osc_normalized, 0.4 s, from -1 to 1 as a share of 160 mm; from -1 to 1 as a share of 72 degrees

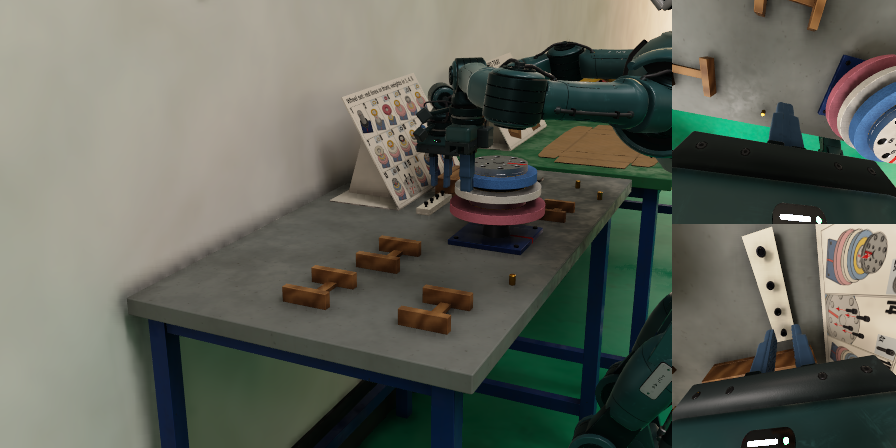R 606 -168 53, 1 0 -100, 100 -1 1, 22. L 389 232 172, 0 1 -100, 0 -100 -1, 0. Base. Camera -165 1730 620, 47 -83 -31, -88 -48 -3

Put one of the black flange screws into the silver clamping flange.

[-0.015, -0.040, -0.098, 0.000, 0.000, 0.000, 0.60, 0.000, 0.000, 0.000, 0.000, 0.000, 0.000, 0.98, 0.000, 0.000, 0.000]
